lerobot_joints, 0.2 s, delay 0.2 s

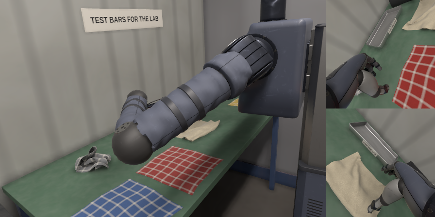R joints 9 65 -25 129 38 -65 41, 444 -280 117, 0 1 -100, 99 15 0, 96, tips 15 -12 123, 21 106 124, 4 106 126, -12 107 122, -27 102 104. L joints 48 53 -62 115 54 -58 18, 496 156 118, 0 1 -100, -77 64 0, 29, tips 15 -17 124, 15 -77 126, 6 -44 74, -10 -40 66, -21 -39 59. Torso joints 760. Base. Camera -97 818 530, 55 -77 -31, -83 -55 -9
{"right_j1.pos": 9.4, "right_j2.pos": 64.7, "right_j3.pos": -25.3, "right_j4.pos": 128.8, "right_j5.pos": 38.4, "right_j6.pos": -65.2, "right_j7.pos": 40.9, "right_grip.pos": 100, "right_thumb_x.pos": 14.7, "right_thumb_y.pos": -11.8, "right_thumb_z.pos": 123.1, "right_index_x.pos": 21.3, "right_index_y.pos": 105.9, "right_index_z.pos": 124.1, "right_middle_x.pos": 4.3, "right_middle_y.pos": 106.4, "right_middle_z.pos": 125.5, "right_ring_x.pos": -12.4, "right_ring_y.pos": 107.0, "right_ring_z.pos": 121.7, "right_little_x.pos": -27.5, "right_little_y.pos": 101.9, "right_little_z.pos": 103.6, "left_j1.pos": 47.9, "left_j2.pos": 53.0, "left_j3.pos": -61.9, "left_j4.pos": 115.1, "left_j5.pos": 54.5, "left_j6.pos": -58.0, "left_j7.pos": 17.8, "left_grip.pos": 30, "left_thumb_x.pos": 15.1, "left_thumb_y.pos": -16.8, "left_thumb_z.pos": 124.2, "left_index_x.pos": 15.2, "left_index_y.pos": -77.1, "left_index_z.pos": 125.7, "left_middle_x.pos": 6.0, "left_middle_y.pos": -43.7, "left_middle_z.pos": 74.4, "left_ring_x.pos": -9.9, "left_ring_y.pos": -39.9, "left_ring_z.pos": 65.9, "left_little_x.pos": -21.1, "left_little_y.pos": -38.9, "left_little_z.pos": 59.2, "t1.pos": 759.6, "forward.pos": 0.0, "left.pos": 0.0, "turn_left.pos": 0.0}

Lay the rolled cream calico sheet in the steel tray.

{"right_j1.pos": 2.4, "right_j2.pos": 70.9, "right_j3.pos": -21.3, "right_j4.pos": 130.7, "right_j5.pos": 37.7, "right_j6.pos": -61.2, "right_j7.pos": 46.2, "right_grip.pos": 100, "right_thumb_x.pos": 14.8, "right_thumb_y.pos": -11.9, "right_thumb_z.pos": 123.2, "right_index_x.pos": 21.2, "right_index_y.pos": 106.0, "right_index_z.pos": 124.5, "right_middle_x.pos": 4.3, "right_middle_y.pos": 106.6, "right_middle_z.pos": 125.5, "right_ring_x.pos": -12.3, "right_ring_y.pos": 106.8, "right_ring_z.pos": 121.2, "right_little_x.pos": -28.1, "right_little_y.pos": 104.9, "right_little_z.pos": 101.7, "left_j1.pos": 48.3, "left_j2.pos": 52.1, "left_j3.pos": -62.1, "left_j4.pos": 114.6, "left_j5.pos": 54.6, "left_j6.pos": -58.4, "left_j7.pos": 17.4, "left_grip.pos": 30, "left_thumb_x.pos": 15.2, "left_thumb_y.pos": -16.6, "left_thumb_z.pos": 124.3, "left_index_x.pos": 15.1, "left_index_y.pos": -77.3, "left_index_z.pos": 125.8, "left_middle_x.pos": 5.7, "left_middle_y.pos": -43.8, "left_middle_z.pos": 74.0, "left_ring_x.pos": -9.9, "left_ring_y.pos": -39.9, "left_ring_z.pos": 66.5, "left_little_x.pos": -20.8, "left_little_y.pos": -38.9, "left_little_z.pos": 59.3, "t1.pos": 759.6, "forward.pos": 0.0, "left.pos": 0.0, "turn_left.pos": 2.3}
